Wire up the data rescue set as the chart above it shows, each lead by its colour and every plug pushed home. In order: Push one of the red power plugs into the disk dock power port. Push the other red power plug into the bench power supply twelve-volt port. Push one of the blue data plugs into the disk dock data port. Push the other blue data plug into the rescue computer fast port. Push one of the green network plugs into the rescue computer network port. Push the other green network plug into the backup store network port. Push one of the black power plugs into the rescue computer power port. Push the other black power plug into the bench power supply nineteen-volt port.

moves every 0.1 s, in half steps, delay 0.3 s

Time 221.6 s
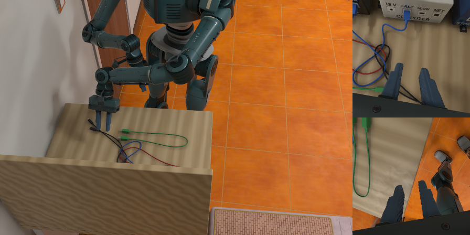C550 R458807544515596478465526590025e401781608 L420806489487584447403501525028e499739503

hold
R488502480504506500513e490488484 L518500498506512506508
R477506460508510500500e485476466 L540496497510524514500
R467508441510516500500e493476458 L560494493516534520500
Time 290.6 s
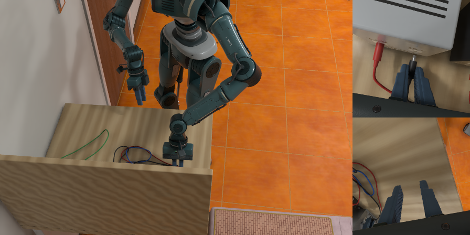C550 R458811529510593465530530590029e425774617 L493826448496591458401500510011e555734492

hold
hold
L500498492
L498498488
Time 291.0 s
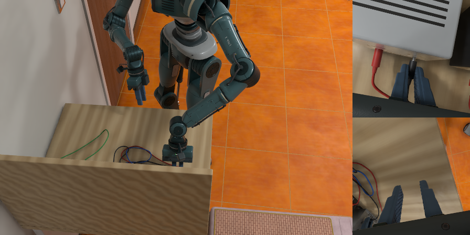C550 R458811529510593465530531590029e425774617 L493826446496591459401500510011e554734492

L498500484
L498500482
L498500480
hold
hold
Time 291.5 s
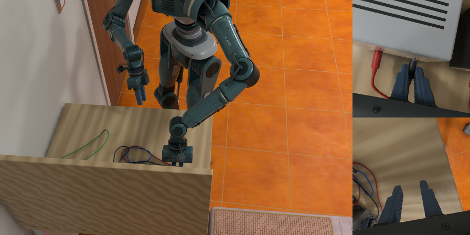C550 R458811530510593465530531590029e425774617 L493826445496591459401500510011e554735492

L500500494
L500500502
L500500504
hold
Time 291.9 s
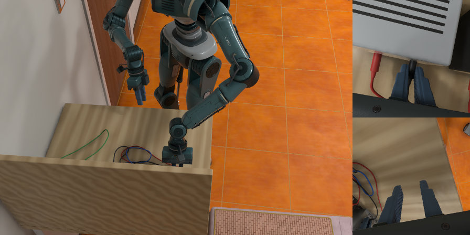C550 R458811529510593465530531590029e425774617 L493826444496591459401500510011e553735492

hold
L500500504500500500512
hold
hold
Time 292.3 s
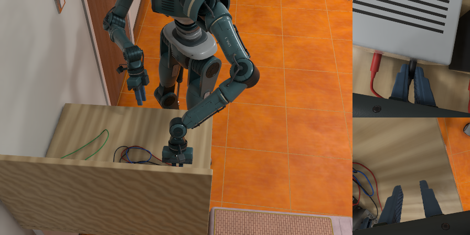C550 R458811529510593465530530590029e425774617 L493826444496591458401500510011e554735492

hold
hold
hold
L502476510
L502452522
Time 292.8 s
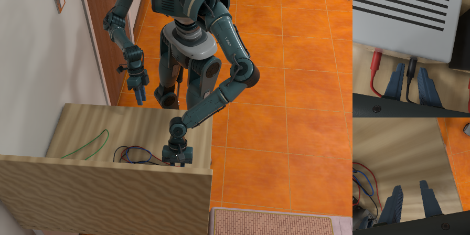C550 R458811529510593465530530590029e425774617 L493826445496591458401500510023e554735492

L499432532
L493422540500500500537
L479422542
L465430541
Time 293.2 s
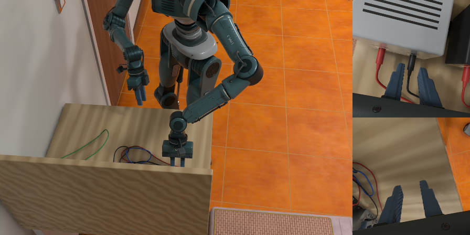C550 R458811529510593465530530590029e425774617 L493819448496591458401500510023e557732493

L465448531
L474466522
L486484512
hold
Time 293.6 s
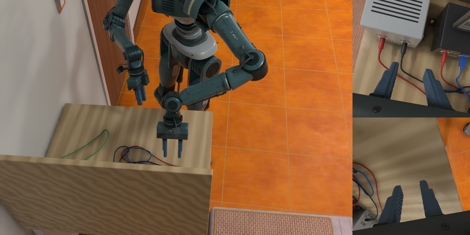C550 R457811529510593465530530590029e425774617 L487802457496590458401500510051e560727494

hold
L500500500
hold
hold
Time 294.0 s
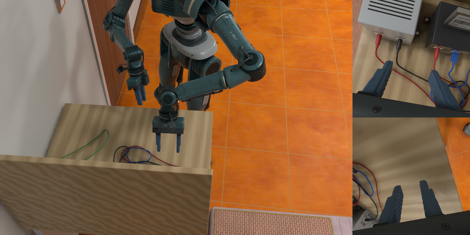C550 R458811529510593465530530590029e425774617 L485800459496591458401500510060e559728493

hold
hold
hold
hold
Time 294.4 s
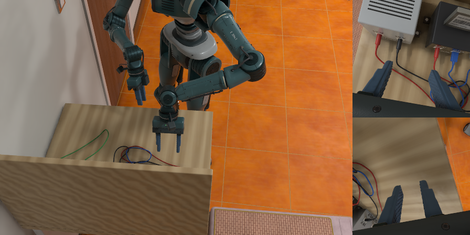C550 R458811529510593465530530590029e425774617 L485800459496591458401500510060e559727493

hold
hold
hold
hold
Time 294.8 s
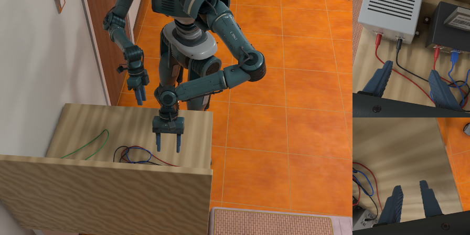C550 R458811529510593465530530590029e425774617 L485800459496591458401500510060e559727493

done
